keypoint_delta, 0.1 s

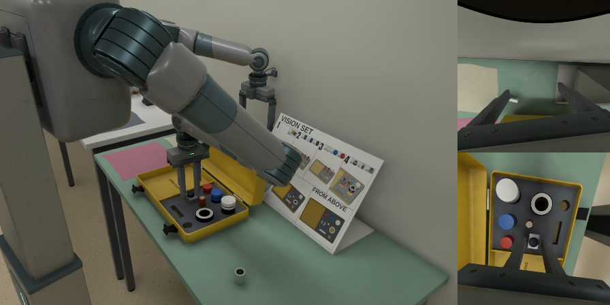R -125 678 1000, 0 100 0, -83 0 -55, 40. L 108 567 1285, 0 100 0, 70 0 -71, 128. Base. Camera 743, 0 47 88, 100 -1 0

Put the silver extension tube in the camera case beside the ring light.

R509473485498500503503499495 L500500500
